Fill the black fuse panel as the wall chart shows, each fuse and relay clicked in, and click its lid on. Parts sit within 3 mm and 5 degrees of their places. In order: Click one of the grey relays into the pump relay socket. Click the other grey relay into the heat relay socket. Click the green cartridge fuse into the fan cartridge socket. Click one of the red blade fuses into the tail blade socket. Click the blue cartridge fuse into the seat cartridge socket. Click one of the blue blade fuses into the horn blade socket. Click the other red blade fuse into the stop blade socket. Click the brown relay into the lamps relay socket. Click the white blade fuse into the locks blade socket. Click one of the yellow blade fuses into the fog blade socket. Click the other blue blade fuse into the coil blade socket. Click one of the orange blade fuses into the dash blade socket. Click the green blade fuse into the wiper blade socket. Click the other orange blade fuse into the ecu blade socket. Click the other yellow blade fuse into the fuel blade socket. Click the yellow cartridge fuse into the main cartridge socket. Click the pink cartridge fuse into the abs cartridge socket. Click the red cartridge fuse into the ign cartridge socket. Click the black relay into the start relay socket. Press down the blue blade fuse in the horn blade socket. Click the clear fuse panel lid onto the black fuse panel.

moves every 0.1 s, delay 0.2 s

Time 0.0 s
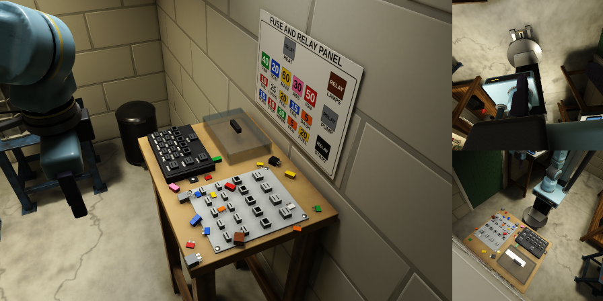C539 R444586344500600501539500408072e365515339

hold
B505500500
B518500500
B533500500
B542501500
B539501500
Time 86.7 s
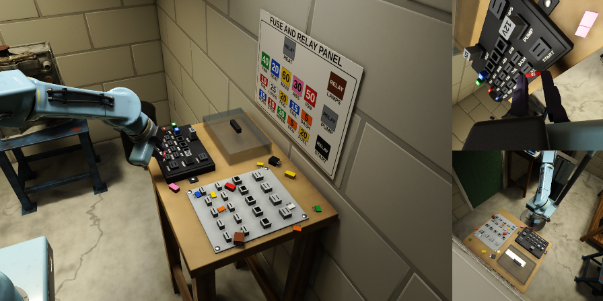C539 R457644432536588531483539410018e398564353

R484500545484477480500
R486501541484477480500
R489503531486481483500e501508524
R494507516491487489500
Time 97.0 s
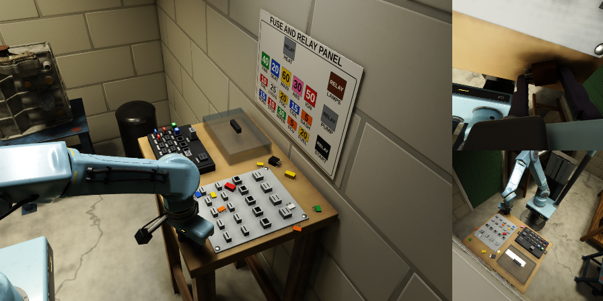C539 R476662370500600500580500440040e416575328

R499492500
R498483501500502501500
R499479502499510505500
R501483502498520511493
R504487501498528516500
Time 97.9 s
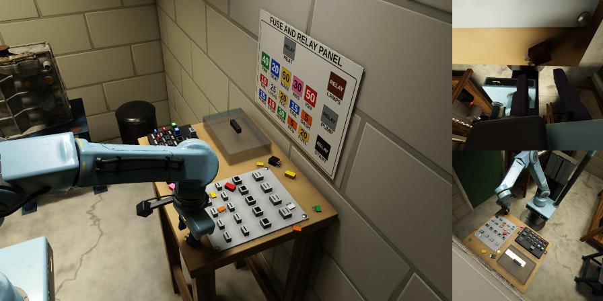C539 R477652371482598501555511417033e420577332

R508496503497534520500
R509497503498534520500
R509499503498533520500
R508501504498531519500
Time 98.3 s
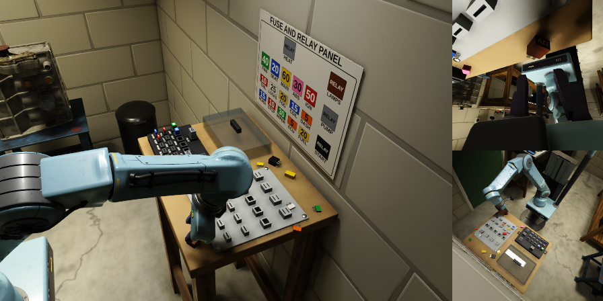C539 R480649372454588516496516401033e431586333

R507503504498528517500
R504505502499520512500
R502508501499512507500
hold
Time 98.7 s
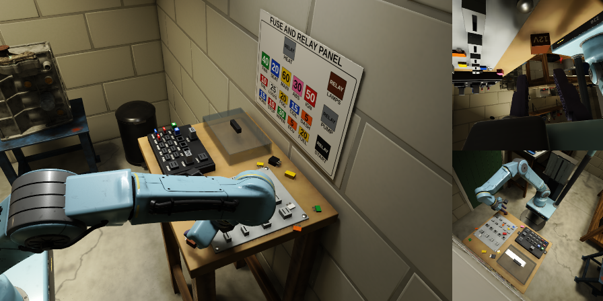C539 R484649373444575535453507412033e437592332

R500502500
hold
hold
R498506497500500500497e500501494
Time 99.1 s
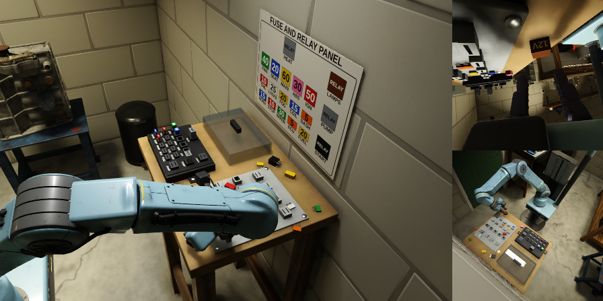C539 R485651374444571543440500420033e438593332

R496512494
R497515494
R499513498
R500512499
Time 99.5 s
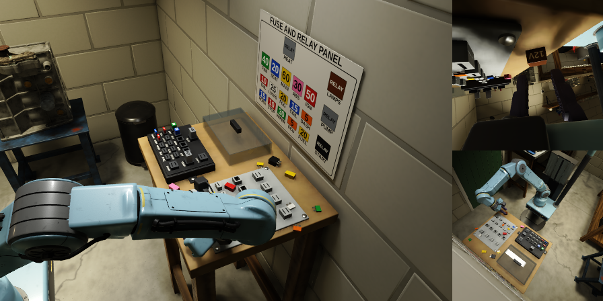C539 R484654372444570543440500420030e438594330

R500511500
R500508500
R500505500
R499502499
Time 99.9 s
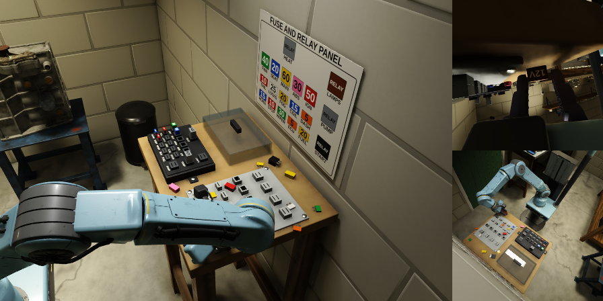C539 R484660372444570543440500420030e439595329

R499501498
hold
hold
R499501499500500500470
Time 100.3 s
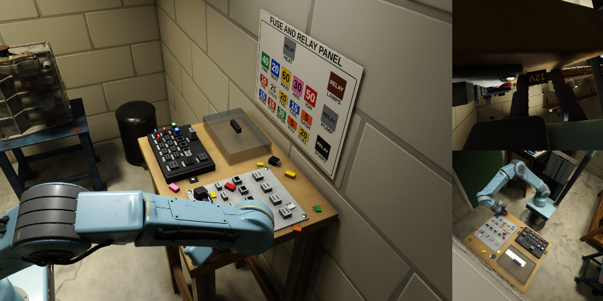C539 R483660372444570543440501420030e439595329

hold
hold
hold
hold
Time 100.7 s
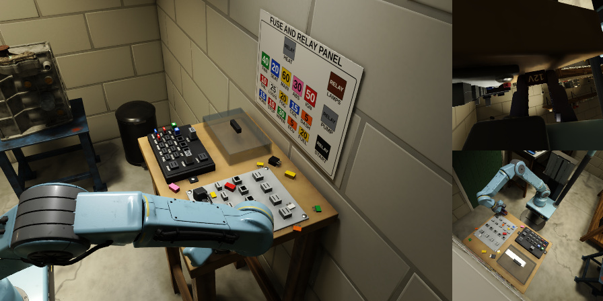C539 R483660371444570543440501420023e439595329

hold
hold
hold
R500494501
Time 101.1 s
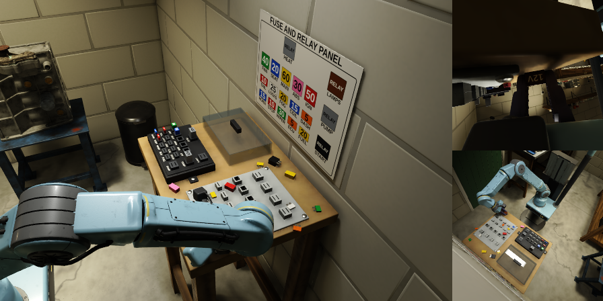C539 R483660371444570543440501420022e439595329

R500487502500499498500
R500480508499495490500
R501478517498491482500
R500478530497487475500
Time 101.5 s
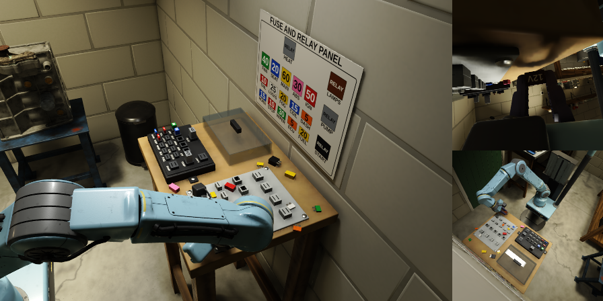C539 R483657372445572542441502419022e438594329

R500482540496485470500
R500485546496485469500
R500487548497485469500
R501489549497484469500e473480522
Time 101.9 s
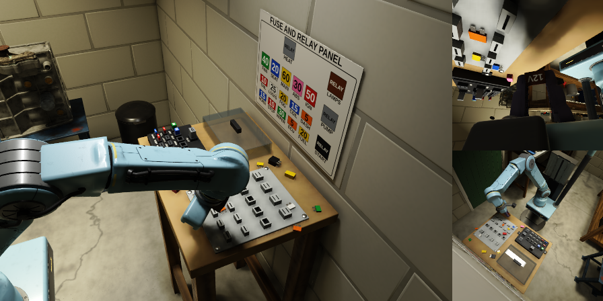C539 R483648386470591530462517409022e428583338

R500490551496484468500e475483522
R501492551496485468500
R501493551497485468500
R501494550497484468500
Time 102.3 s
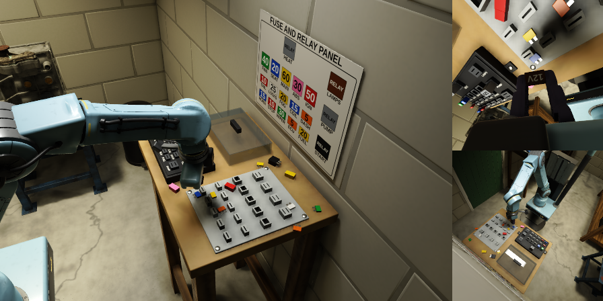C539 R484644405503597522490522403022e417574349

R500494548496484469500
R500496543496486471500
R500498537497487472500
R501503524498490479500
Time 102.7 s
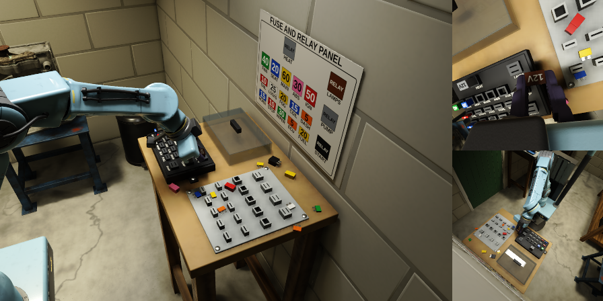C539 R484641429546585523526512404022e408570360

R500508512499494487500
R501508503500497494500
R500504501
hold
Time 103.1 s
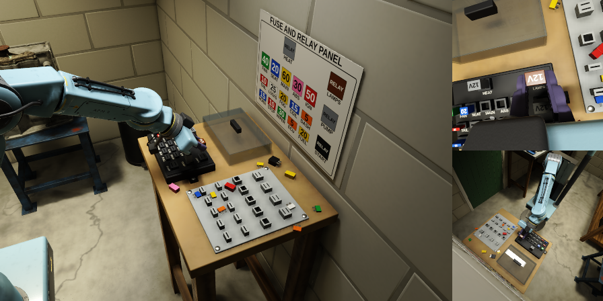C539 R484642437564572528539501408022e402569371

hold
R500504499
R500508499
R500509500
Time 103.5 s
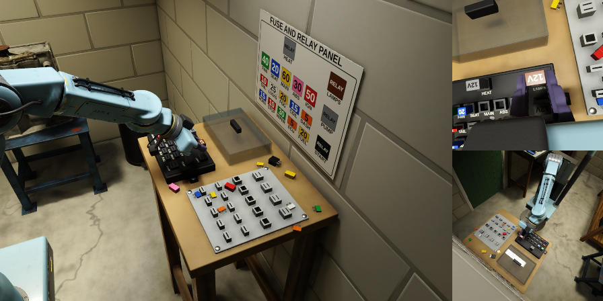C539 R484643438564571529540501408022e401569371

R500507500
R500506500
R500506500
R500507500
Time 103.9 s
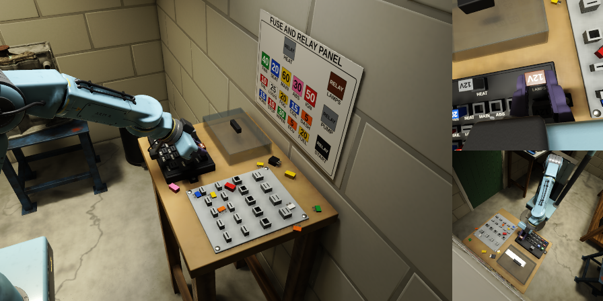C539 R484647438564571529540501408022e402570373

R500509500
R500512500499500501500
R500516500
R500518500499500503500
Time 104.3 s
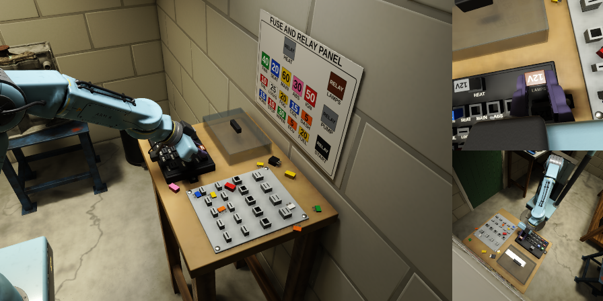C539 R484648438565570529540501408022e401570374

R500521500499500504500
R500519500
R500517500
R500513500
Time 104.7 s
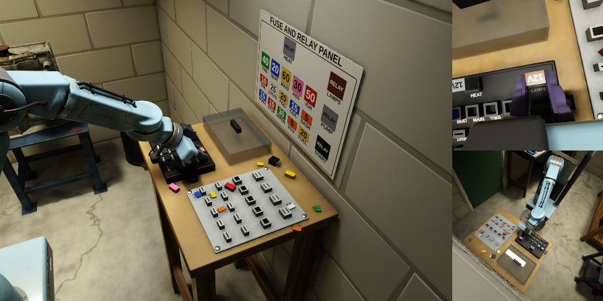C539 R484650438565570529540500408022e401570376

R500508500499501502500
R500505500
R500502500500500501500
R500501500
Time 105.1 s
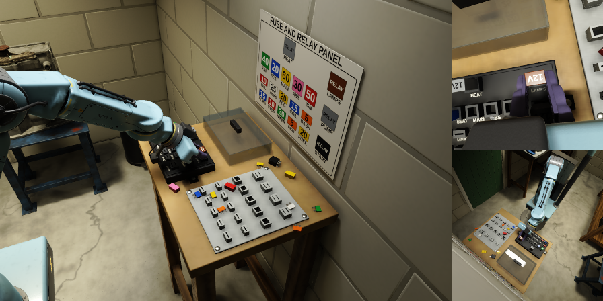C539 R484650438565570529540500408022e401570375

hold
hold
R500501500500500500510
R500501500500500500505
hold
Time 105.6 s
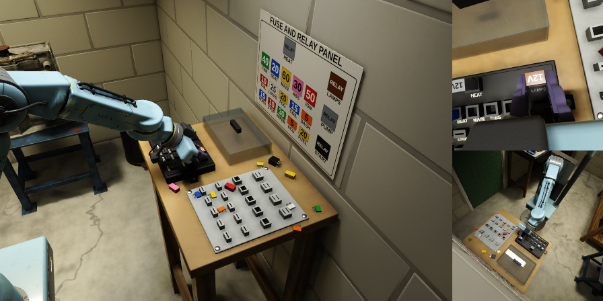C539 R484650438565571528540500408022e402570375

hold
hold
hold
R493488497
R489476494500500501500
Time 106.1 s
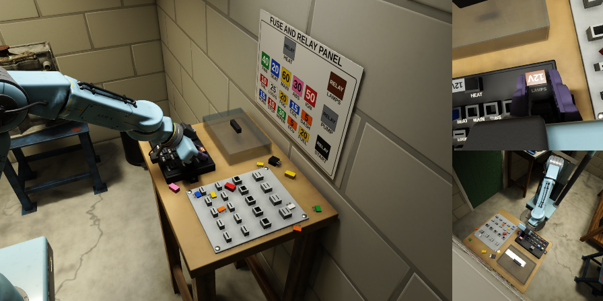C539 R484650438565571529540500408027e402570375

R501474487499499503500
R521483480497498505500
R539491474497497506500
R548496471497497506500e540515473
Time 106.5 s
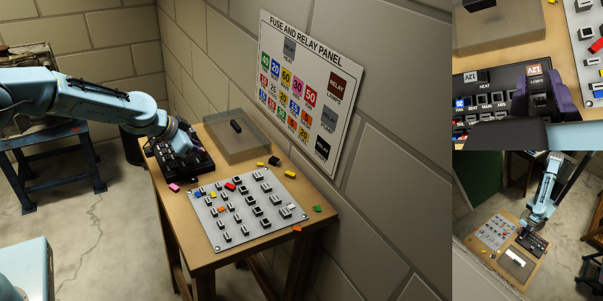C539 R481643436564571529540501408027e400568369

R553500469497497506500e544520473
R553502469497497505500e542524477
R553504470497497505500
R552506471497497505500
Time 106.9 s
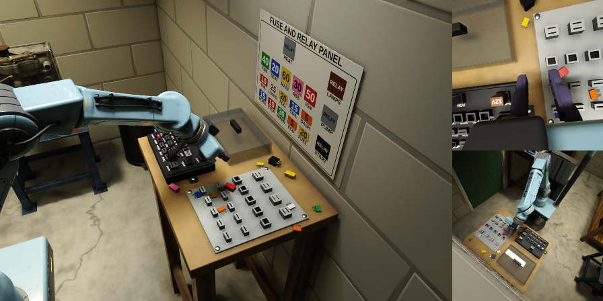C539 R501640423556579527544500410027e415573358

R553508471497497505500
R552512471498497505500
R548516474498497505500
R540518478497497504500
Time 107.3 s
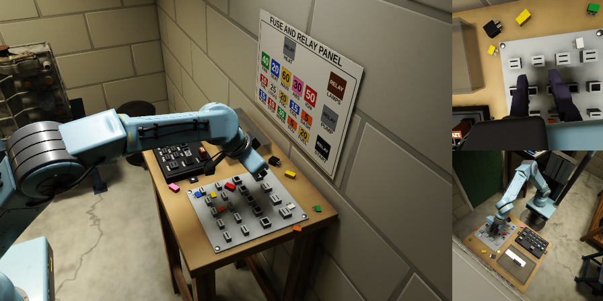C539 R524642410548584526548500412027e433587351

R526519487498498503500
R512518494499499502500
R504510498
R502504499
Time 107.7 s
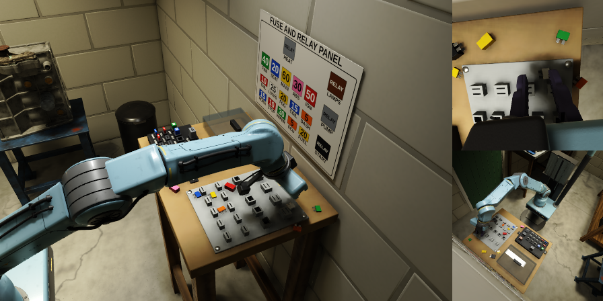C539 R541649400541588525551501414027e446604352

hold
hold
R501507498500502500500
R502513496500503500500
